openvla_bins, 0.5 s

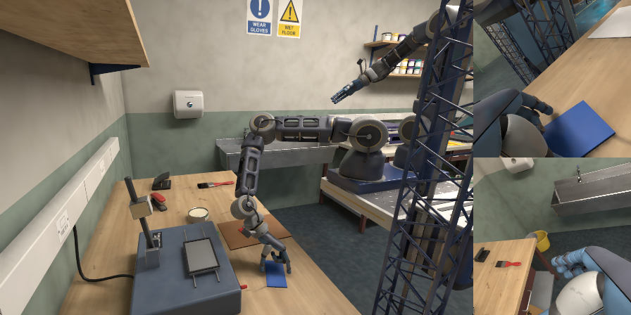R 507 -312 1170, -80 55 -23, -17 17 97, 81, tips 13 -10 103, 18 89 104, 3 90 105, -11 90 102. L 123 354 744, -3 99 -12, -100 -2 4, 49, tips 13 2 104, 12 -81 105, 5 -37 62, -8 -34 55. Camera 565, 1 -96 -28

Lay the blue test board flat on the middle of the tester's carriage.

128 128 128 128 128 128 255 128 128 128 128 128 128 128 128 128 128 128 128 128 131 129 128 128 128 138 128 123 128 128 131 128 128 128 128 128 128 128
